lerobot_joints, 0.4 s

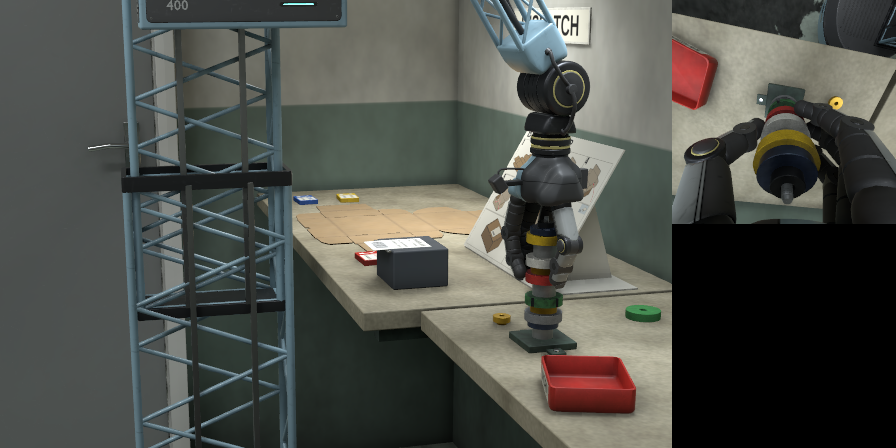R joints -22 74 33 97 -71 34 -88, 493 473 124, -1 -1 -100, -99 -14 1, 51, tips 0 -36 176, 30 21 178, 0 38 178, -30 22 178. Torso joints 883. Base. Camera 1917 -150 511, -96 20 -20, 20 98 -1
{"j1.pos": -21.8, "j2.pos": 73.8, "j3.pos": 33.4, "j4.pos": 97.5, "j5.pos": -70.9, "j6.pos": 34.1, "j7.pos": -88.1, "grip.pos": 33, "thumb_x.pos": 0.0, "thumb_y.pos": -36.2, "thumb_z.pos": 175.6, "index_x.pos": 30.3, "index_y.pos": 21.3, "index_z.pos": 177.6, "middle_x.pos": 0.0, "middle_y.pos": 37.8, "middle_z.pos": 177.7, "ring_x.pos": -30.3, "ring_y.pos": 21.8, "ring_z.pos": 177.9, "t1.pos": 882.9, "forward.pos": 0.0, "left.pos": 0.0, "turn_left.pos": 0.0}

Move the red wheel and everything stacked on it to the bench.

{"j1.pos": -21.7, "j2.pos": 73.2, "j3.pos": 33.5, "j4.pos": 98.1, "j5.pos": -70.8, "j6.pos": 34.1, "j7.pos": -87.9, "grip.pos": 23, "thumb_x.pos": 0.0, "thumb_y.pos": -0.1, "thumb_z.pos": 160.7, "index_x.pos": 30.3, "index_y.pos": 2.3, "index_z.pos": 170.6, "middle_x.pos": 0.0, "middle_y.pos": 14.8, "middle_z.pos": 172.7, "ring_x.pos": -30.3, "ring_y.pos": 0.8, "ring_z.pos": 169.9, "t1.pos": 883.1, "forward.pos": 0.2, "left.pos": 0.0, "turn_left.pos": 0.0}
